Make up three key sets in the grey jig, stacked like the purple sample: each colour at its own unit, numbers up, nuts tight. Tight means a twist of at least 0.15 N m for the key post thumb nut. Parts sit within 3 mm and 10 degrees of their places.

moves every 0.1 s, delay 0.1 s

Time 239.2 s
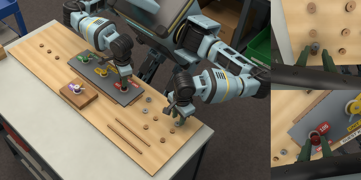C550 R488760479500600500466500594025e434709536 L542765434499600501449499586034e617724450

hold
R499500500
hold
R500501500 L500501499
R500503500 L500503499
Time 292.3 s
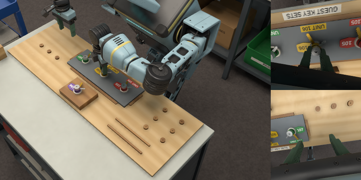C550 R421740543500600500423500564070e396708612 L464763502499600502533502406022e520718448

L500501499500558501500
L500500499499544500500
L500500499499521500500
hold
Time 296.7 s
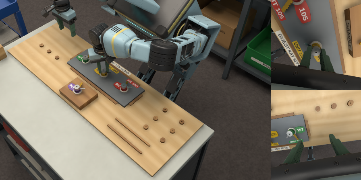C550 R421740543500600500423500564070e396709612 L464763502499600501403499475023e524693454

L500500500500504500496
L500500500500524500500e500503498
L500500500500544500500
L500500500500554500500
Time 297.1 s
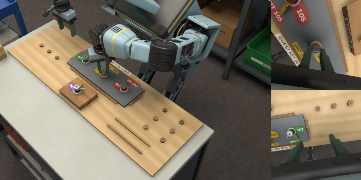C550 R421740543500600500423500564070e396709612 L464763502499600501401499490022e524694454

L500500499500556501500
L500500499500556501500
L500500499500556501500e498511497
L500500499499556500500
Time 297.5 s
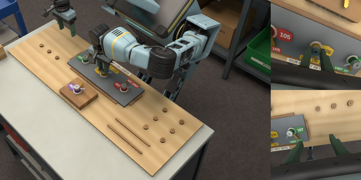C550 R421740543500600500423500564070e396709612 L464763502499600502425498566022e523701451

L499500499499555501500
L499500499499556501500
L500500499500556501500
L500501499499556501500e499508498
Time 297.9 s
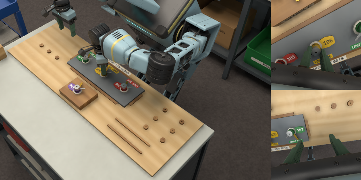C550 R421740543500600500423500564070e396709612 L464763502499600502500498600023e522706450

L500501499499556501500
L499500499499556500500
L499500499499556500500
L499500499499556501500e500507498
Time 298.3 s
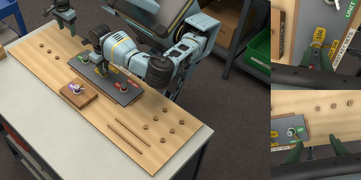C550 R421740543500600500423500564070e396709612 L464763502499600502575499567022e522710449

L499500499500556501500
L500500499500556501500
L499501500499556501500
L499501500499556501500e498506500
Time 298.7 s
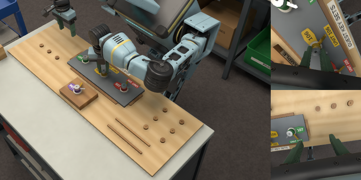C550 R421740543500600500423500564070e396709612 L464763502499600502599501488022e521714448

L499500500499556500500
L500500499499555500500
L500500499500555501500
L500501499500556501500e500506499
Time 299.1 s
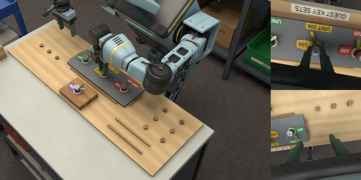C550 R421740543500600500423500564070e396709612 L464763502500600501558501418022e520717448

L500501499499557500500
L500500499499556500500
L500501499499552500500
L500501499499533501500
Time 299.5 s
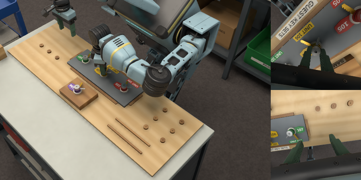C550 R421740543500600500423500564070e396709612 L464763502500600502477502403022e520720448

hold
hold
hold
L500500499499500500510
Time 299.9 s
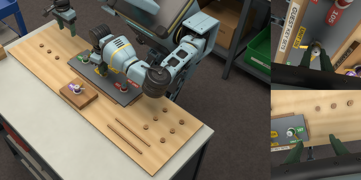C550 R421740543500600500423500564070e396709612 L464763502499600502450501413022e520722448

L500500499499500500508
hold
hold
L500500501500487500500e501495500
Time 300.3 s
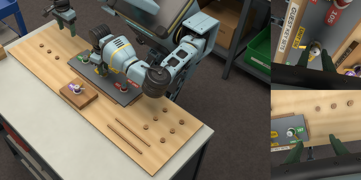C550 R421740542500600500423500564070e396709612 L464763502499600501450501413030e519721448

L500500500500465500500
L500500500501449499500
L500500500501445499500
L500499500500444500500e503491499
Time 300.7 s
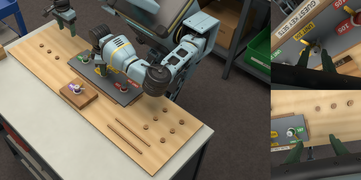C550 R421740543500600500423500564070e396709612 L464763502500600502503502400030e520720448

L500500500500444500500
L500500500500444500500
L500500500501444500500
L500499500501445500500e502491501
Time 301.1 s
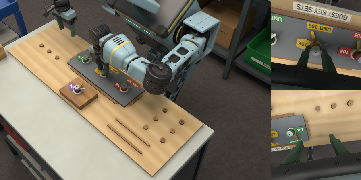C550 R421740543500600500423500564070e396708612 L464763502499600501577501436030e520717448

L500499500501445499500
L500500500500444499500
L500500500500444500500e501490502
L500500500500444500500
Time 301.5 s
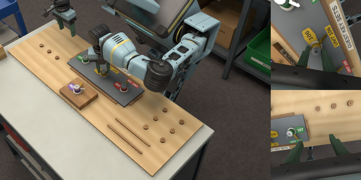C550 R421740543500600500423500564070e396709612 L464763502500600501599500514030e521713449

L500500500500444500500
L500499500501444500500
L500500500501444500500e502489502
L500500500500445500500
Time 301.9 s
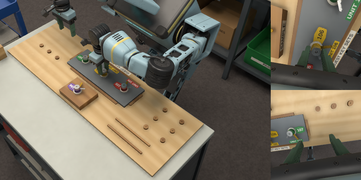C550 R421740543500600500423500564070e396709612 L464763502499600502555499583030e522709449

L500500501500445499500
L500500501501444499500
L500500500500444500500e502488503
L500500500500444500500
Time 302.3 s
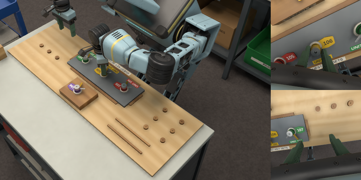C550 R421740543500600500423500564070e396709612 L464763502499600502475498597030e522705450

L500500500500445500500
L500500500500445499500e502485505
L500500500501444499500
L500499500500444500500
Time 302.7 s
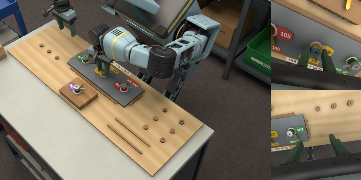C550 R421740543500600500423500564070e396709612 L464763502499600501411499546030e523699452

L500500500500444500500
L500500501500457500500
L500500501501479499500
L500500500
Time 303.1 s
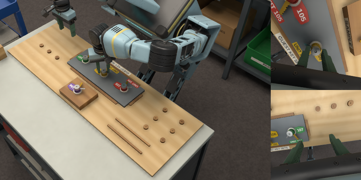C550 R421740543500600500423500564070e396709612 L464763502499600501402499478030e524694454

L500500499500500500500
hold
L500500500500500500489
hold
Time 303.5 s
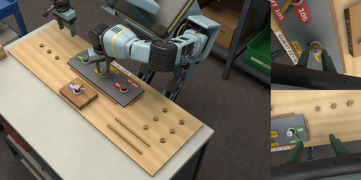C550 R421740543500600500423500564070e396709612 L464763502499600502403500477030e524694454

hold
hold
L500500500500513500496
L500500500500535501500e500506497
